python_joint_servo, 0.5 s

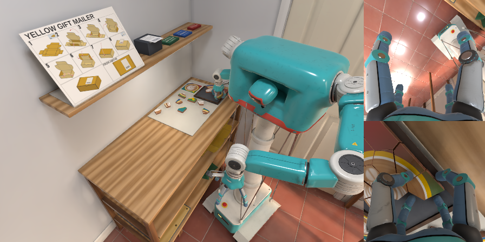R joints -53 -5 54 103 31 -75 -88, -201 -522 856, -17 -5 -98, 94 29 -18, 54, tips 0 -34 123, 34 0 123, 0 34 123, -34 0 123. L joints 71 38 -77 91 -101 80 -23, 462 139 1042, 0 0 -100, 0 -100 0, 126, tips 0 73 123, 73 0 123, 0 -73 123, -73 0 123. Torso joints 647. Base. Camera 851 364 1797, -45 -60 -66, -77 63 -5
right.servo_j([-0.928, -0.092, 0.934, 1.797, 0.550, -1.314, -1.538])
right.gripper.move(0.054)
right.move_thumb(0.000, -0.034, 0.123)
right.move_index(0.034, 0.000, 0.123)
right.move_middle(0.000, 0.034, 0.123)
right.move_ring(-0.034, 0.000, 0.123)
left.servo_j([1.232, 0.668, -1.350, 1.594, -1.769, 1.392, -0.399])
left.gripper.move(0.126)
left.move_thumb(0.000, 0.073, 0.123)
left.move_index(0.073, 0.000, 0.123)
left.move_middle(0.000, -0.073, 0.123)
left.move_ring(-0.073, 0.000, 0.123)
torso.move(0.647)
base.move(0.000, 0.000, 0.000)

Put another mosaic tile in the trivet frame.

right.servo_j([-0.921, -0.104, 0.985, 1.889, 0.554, -1.413, -1.379])
right.move_thumb(0.000, -0.033, 0.123)
left.servo_j([1.232, 0.667, -1.350, 1.593, -1.769, 1.391, -0.400])
